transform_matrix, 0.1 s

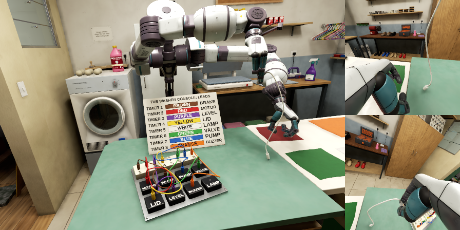R 725 303 387, 5 9 -99, 86 -51 0, 0, tips 22 43 152, 24 69 155, 9 56 79. L 680 460 86, 22 -43 -87, -89 -45 0, 17, tips 24 -32 133, 25 -85 135, 8 -54 93. Base. Camera 1442 -127 536, -93 8 -35, 11 99 -7
right matrix: 0.504 0.862 0.049 0.725 0.858 -0.506 0.090 0.303 0.102 -0.003 -0.995 0.387; gripper: 0.000; thumb: 0.022 0.043 0.152; index: 0.024 0.069 0.155; middle: 0.009 0.056 0.079
left matrix: 0.392 -0.892 0.224 0.680 -0.780 -0.451 -0.433 0.460 0.487 -0.005 -0.873 0.086; gripper: 0.017; thumb: 0.024 -0.032 0.133; index: 0.025 -0.085 0.135; middle: 0.008 -0.054 0.093
base: 0.000 0.000 0.000

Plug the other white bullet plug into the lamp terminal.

right matrix: 0.504 0.863 0.049 0.725 0.858 -0.506 0.090 0.303 0.103 -0.003 -0.995 0.388; thumb: 0.026 0.062 0.146; index: 0.027 0.051 0.148; middle: 0.009 0.055 0.080
left matrix: 0.403 -0.882 0.244 0.692 -0.770 -0.471 -0.431 0.469 0.495 -0.014 -0.869 0.086; gripper: 0.018; index: 0.025 -0.084 0.135
